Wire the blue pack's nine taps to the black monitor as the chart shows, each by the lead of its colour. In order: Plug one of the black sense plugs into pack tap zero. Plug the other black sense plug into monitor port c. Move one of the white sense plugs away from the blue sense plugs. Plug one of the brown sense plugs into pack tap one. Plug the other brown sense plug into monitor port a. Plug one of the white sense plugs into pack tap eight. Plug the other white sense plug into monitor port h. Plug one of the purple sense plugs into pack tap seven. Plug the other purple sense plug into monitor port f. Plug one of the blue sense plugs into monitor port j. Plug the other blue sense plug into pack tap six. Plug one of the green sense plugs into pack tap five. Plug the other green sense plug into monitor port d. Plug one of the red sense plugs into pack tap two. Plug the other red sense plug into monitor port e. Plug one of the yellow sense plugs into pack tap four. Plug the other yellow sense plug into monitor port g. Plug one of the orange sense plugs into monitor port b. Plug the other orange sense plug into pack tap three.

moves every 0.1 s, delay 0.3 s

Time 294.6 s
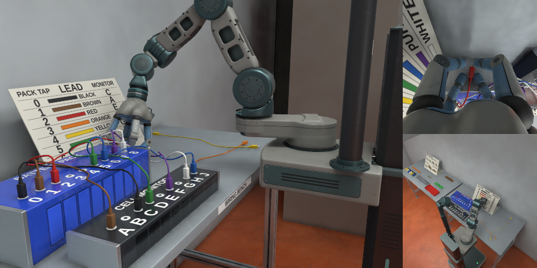C513 R444572499484590461540470414030t500475658i525500657m500525657r475500657e509468519

hold
hold
hold
R501500498t500505500i495500500m500494500r505500500
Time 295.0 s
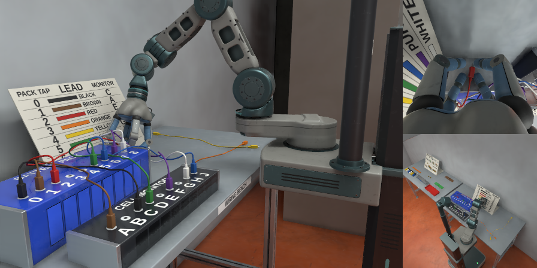C513 R444572499484590461540470414031t500475658i525500657m500525658r475500657e509468519

hold
R501500498t500506500i495500500r505500500
Rt500506500i495500500m500494500r505500500
Rt500506500i495500500m500500499r500500499
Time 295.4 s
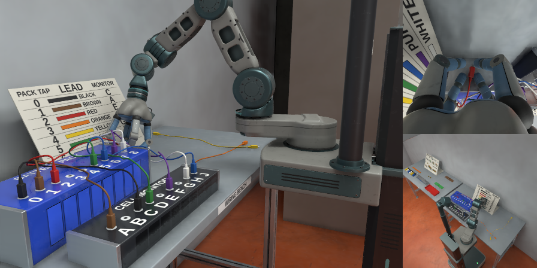C513 R444572499484590461540470414029t500476658i524500657m500524658r476500657e509468519

Rt500506500i495500500m500501500
Rt500506499i495500500r500500499
Rt500506500i495500500m500501500
Rt500505500i495500500
